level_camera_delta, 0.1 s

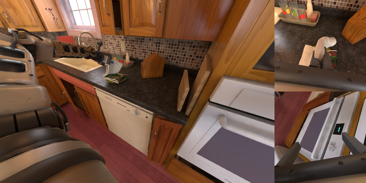R 590 91 -178, -27 71 65, -18 -70 68, 110. L -202 238 714, 35 51 79, 87 14 -47, 5. Head 39 36. Camera 1320, 0 59 81, 100 0 0

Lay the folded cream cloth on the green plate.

R500500500 L516521489500508505499 E499500
